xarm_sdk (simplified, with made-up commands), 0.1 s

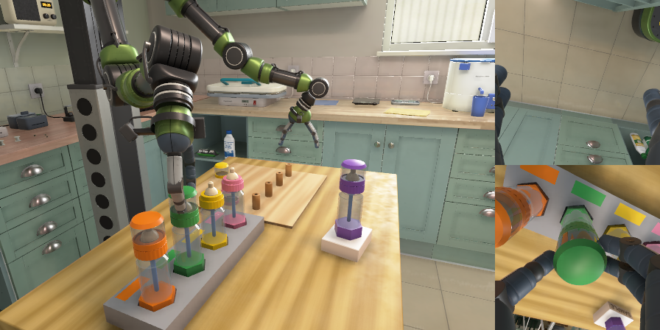R 507 -637 1033, 0 3 -100, -33 94 3, 38, tips 0 -27 144, 12 28 146, -12 28 146. L 601 220 896, 0 0 -100, -100 0 0, 126, tips 0 75 145, 12 -74 147, -12 -74 147. Base. Camera 748 -1087 1262, -26 91 -33, 96 26 -2
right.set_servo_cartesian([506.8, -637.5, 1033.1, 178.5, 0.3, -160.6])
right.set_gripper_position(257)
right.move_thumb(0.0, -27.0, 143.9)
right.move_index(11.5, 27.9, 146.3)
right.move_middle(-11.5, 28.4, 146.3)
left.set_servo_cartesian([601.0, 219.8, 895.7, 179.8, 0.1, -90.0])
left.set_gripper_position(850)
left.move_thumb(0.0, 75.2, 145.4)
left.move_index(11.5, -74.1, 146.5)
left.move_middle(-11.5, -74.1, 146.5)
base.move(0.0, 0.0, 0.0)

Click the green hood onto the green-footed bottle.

right.set_servo_cartesian([506.1, -637.2, 1030.8, 178.5, 0.3, -160.6])
right.set_gripper_position(156)
right.move_thumb(0.0, 2.5, 132.0)
right.move_index(11.5, 1.6, 137.3)
right.move_middle(-11.5, 3.6, 138.7)
left.set_servo_cartesian([600.8, 220.0, 895.6, 179.8, 0.0, -90.0])
base.move(0.1, 0.0, 0.0)
